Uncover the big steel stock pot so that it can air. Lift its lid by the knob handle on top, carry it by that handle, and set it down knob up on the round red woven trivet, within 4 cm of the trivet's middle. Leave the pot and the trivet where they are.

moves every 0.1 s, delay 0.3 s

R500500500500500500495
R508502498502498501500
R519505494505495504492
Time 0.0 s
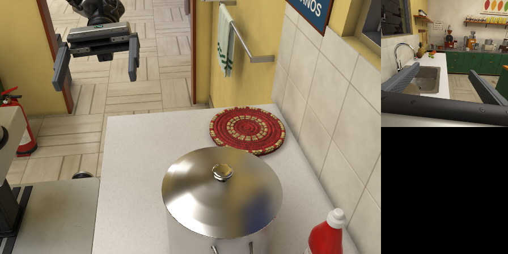C538 R456581385512510401401509489128e383524422

R530509490509491507500
R537512489513487509495
R539512489515485510500
R538512491515485510495
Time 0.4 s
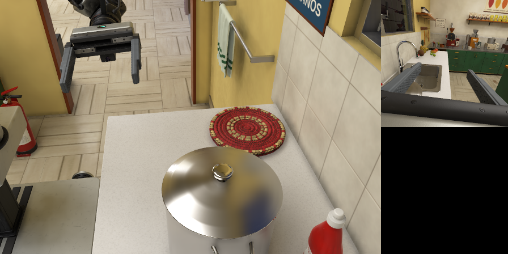C538 R461583384516516403401505485119e383524421

R536513491515485511500
R533513492516484511495
R532513492516484511500
R531513494516484510496
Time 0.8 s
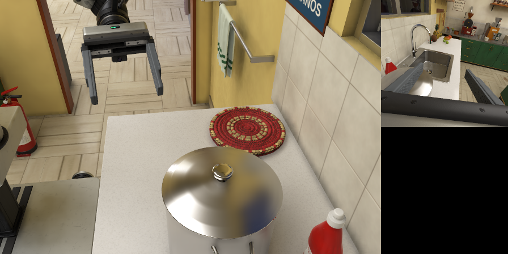C538 R474587380529535411405497468109e379523420

R531513494515484510500
R530513494515485510495
R529513494515485510500
R529514494516485510495
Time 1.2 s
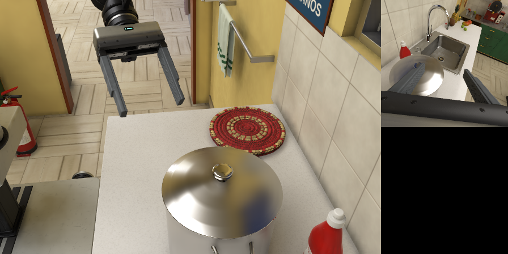C538 R486592378538556426414492450100e377523417

R529515494516484510500
R530515494515484510495
R531518493515484510500
R531521493515485511495e533521460
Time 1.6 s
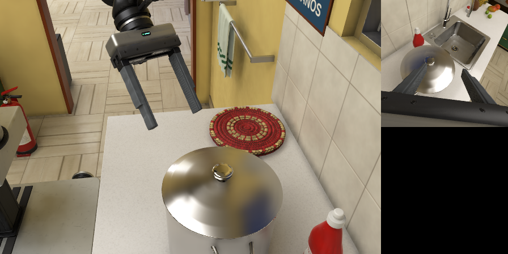C538 R496597375541573446425493434090e381524412

R528524492514487509500
R524525492511489507500
R516520495508492505500
R508511497
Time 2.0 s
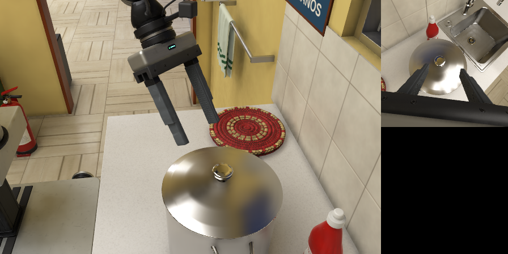C538 R507604373538586467439497421080e392531399

hold
R500501500
hold
hold
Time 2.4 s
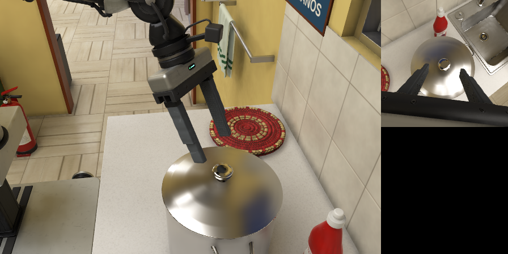C538 R511609371536590476445500417080e398536393

hold
R503508498
R506517496500500500492
R509525494
R510527494500500500492
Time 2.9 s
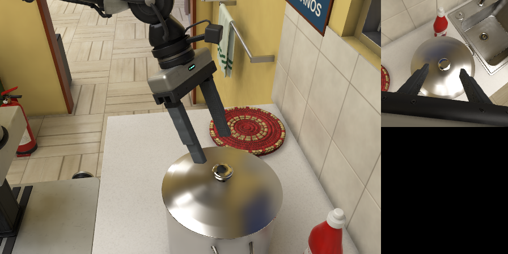C538 R511610371536590476445500417080e398536393

R509526494
R509523494500500499494
R507518495
R505513496
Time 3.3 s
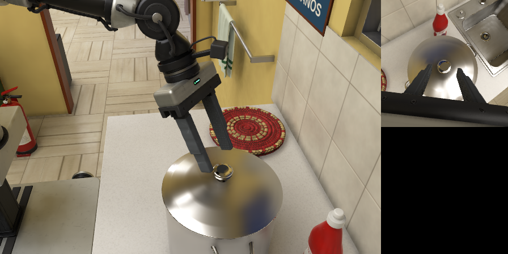C538 R514618370536590476445500417064e402539391

R503508498
hold
hold
R500500500500500500460
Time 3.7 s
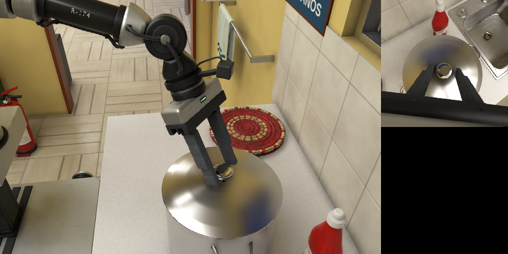C538 R516624368537590476445500417058e404542390

R500500500500500500460
R500500500500500500460
R500500500500500500490
R500500500500500500490
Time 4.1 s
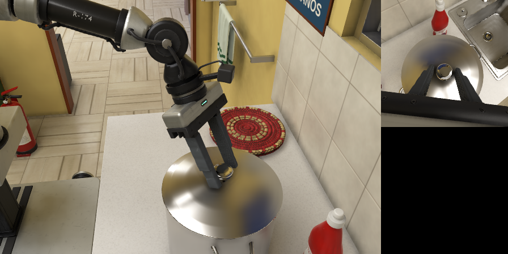C538 R516625368537590476445500417041e404542390

R500500500500500500490
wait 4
R500494500
R500488500
R500478500
R500473500
R500471500499500500500
R500474500
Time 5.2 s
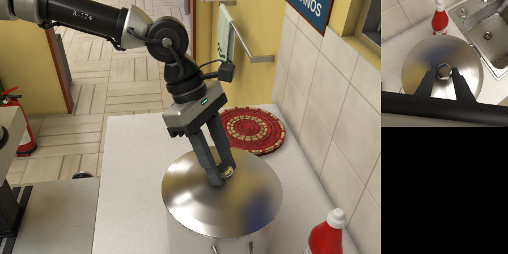C538 R517622368537590476445500417040e404541390

R500482501
hold
R500497500
hold
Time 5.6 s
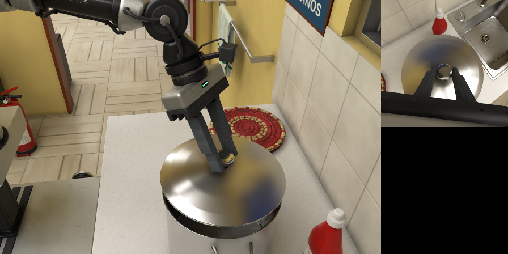C538 R516613368536590476445500417040e403540391

hold
R503499510500499500500
R506499522500497500500
R511499538500494500500
R513499547500492500500
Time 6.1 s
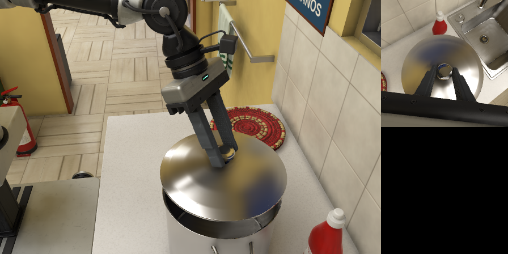C538 R517612368536590476445500417040e403540392

R515499555500491500500
R517499558500489500500
R517499560500488499500
R518499561500487499500
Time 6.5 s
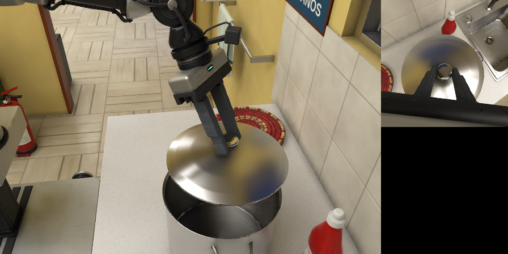C538 R520612381538590478451500413040e406541396

R517499561501486499500
R518499562501486500500
R517500560500486500500
R518500561500485500500
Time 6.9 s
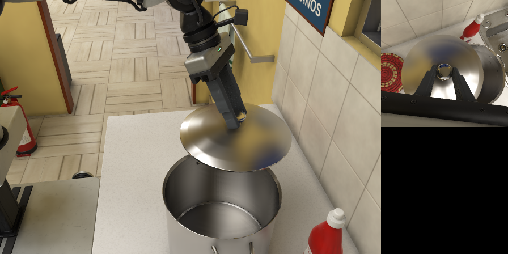C538 R527612402541590484465500407040e411543401

R517501562500485499500
R517503560500485499500
R517508560500485499500
R517514559500485500500
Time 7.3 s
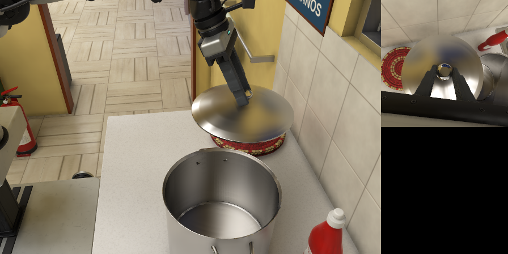C538 R533612424543590492482500402040e418547408

R516521557500486500500e525528520
R515527554501486500500e524529520
R514534549501487499500e521528517
R513540544501488499500
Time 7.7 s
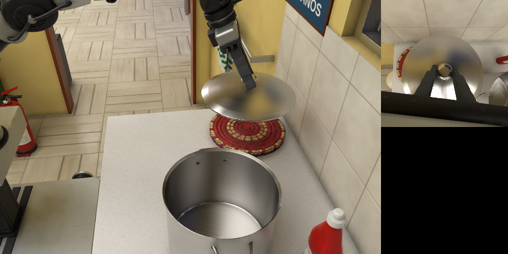C538 R540617448543590501502499400040e427556416

R510547537500489499500
R508552530500490500500
R506554523500492500500
R505554516500495500500
